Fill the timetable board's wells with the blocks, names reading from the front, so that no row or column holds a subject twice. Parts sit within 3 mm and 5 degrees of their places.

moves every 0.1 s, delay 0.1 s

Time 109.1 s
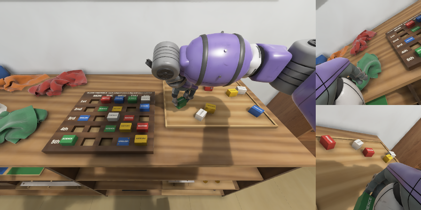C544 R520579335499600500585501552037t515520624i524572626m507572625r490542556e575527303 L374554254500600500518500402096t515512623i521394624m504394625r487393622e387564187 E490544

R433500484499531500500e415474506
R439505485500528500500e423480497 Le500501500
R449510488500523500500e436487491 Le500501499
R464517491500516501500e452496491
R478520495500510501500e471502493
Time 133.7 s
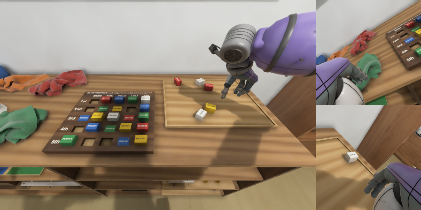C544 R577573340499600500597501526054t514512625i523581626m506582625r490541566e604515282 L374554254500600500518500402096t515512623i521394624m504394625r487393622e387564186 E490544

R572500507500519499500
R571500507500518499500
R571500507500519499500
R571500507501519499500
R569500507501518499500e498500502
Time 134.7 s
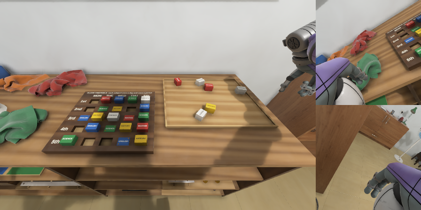C544 R641573345499600500595501468054t514512625i523581626m506582625r490541566e609521278 L374554254500600500518500402096t515512623i521394624m504394625r487393622e387564186 E490544

hold
R500500501
hold
hold
B501500501
B505500511
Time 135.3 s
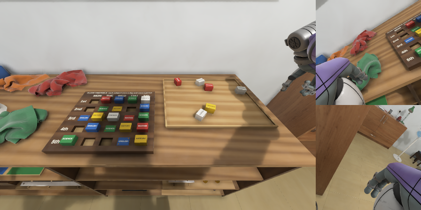C544 R643573346500600500594500467054t514512625i523581626m506582625r490541566e608521279 L374554254500600500518500402096t515512623i521394624m504394625r487393622e387564186 E490544

B512501529
B519503546
B523503553
B521503547
B515502532
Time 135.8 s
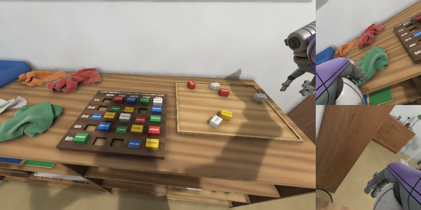C544 R642573346500600500594500467054t514512625i523581626m506582625r490541566e608521279 L374554254500600500518500402096t515512623i521394624m504394625r487393622e388564186 E490544

hold
hold
hold
hold
hold
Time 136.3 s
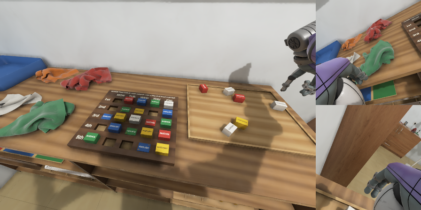C544 R643573346500600500594500467054t514512625i523581626m506582625r490541566e608521279 L374554254500600500518500402096t515512623i521394624m504394625r487393622e387564186 E490544

hold
hold
R500512500
R500524500
R501531500
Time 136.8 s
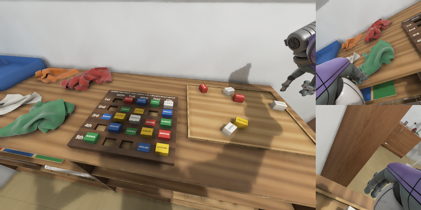C544 R642574346500600500594500467054t514512625i523581626m506582625r490541566e608521279 L374554254500600500518500402096t515512623i521394624m504394625r487393622e387564186 E490544

R501529500
R500518500
hold
R500500500
hold
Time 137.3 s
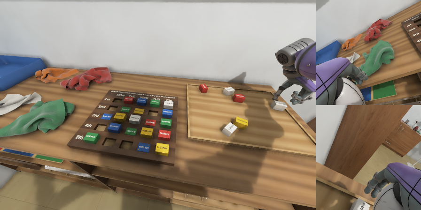C544 R642585346500600500594500467054t514512625i523581626m506582625r490541566e608526280 L374554254500600500518500402096t515512623i521394624m504394625r487393622e387564186 E490544

hold
hold
hold
R501500499
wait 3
R500509500499502500500t501505500i500495500m500495500
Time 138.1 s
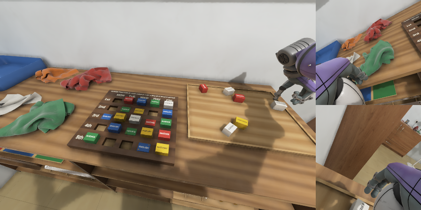C544 R643585346500600500594500467054t514512625i523581626m506582625r490541566e608526280 L374554254500600500518500402096t515512623i521394624m504394625r487393622e387564186 E490544

R500518500499503500500
R499520500t500505500i500495500m500495500
R499516500500501499500t500505500i500494500m500495500
R500508500t500504500i500494500m500495500
Rt500505500i500494500m500495500
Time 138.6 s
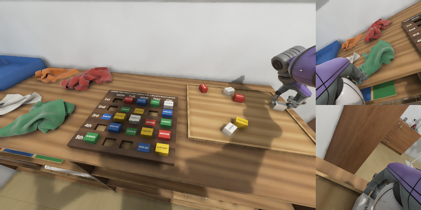C544 R643592345500600499593500464042t515518625i523575626m506576625r490541566e607528281 L374554254500600500518500402096t515512623i521394624m504394625r487393622e387564186 E490544

Rt500500499i500499499m500495500
Rt500506499i500496499m500498499
Rt501512498i500494499m500497499r500500497
Rt501518497i499492499m500496498
R500499500m500494498r500500497
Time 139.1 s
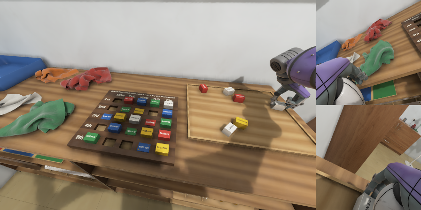C544 R643593346501600500593499464038t515519625i524572626m506572625r490541565e606529282 L374554254500600500518500402096t515512623i521394624m504394625r487393622e387564186 E490544

R500489500i499491498m500493498r500500497
R499478500
R494471499500496501500r500500497e507486492
R487472499500491501500e510486487
R473478498500483500500t502516497r500501497e514489479
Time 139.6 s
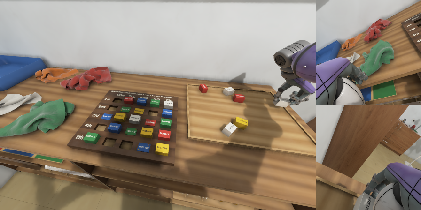C544 R642586345500600500594500465037t515520625i524572626m507572625r490541560e608526280 L374554254500600500518500402096t515512623i521394624m504394625r487393622e387564186 E490544

R459487497500474500500e517495476
R446494495499466500500
R438498495499460500500r500501498
R434500495499458500500
R433501495499457501500
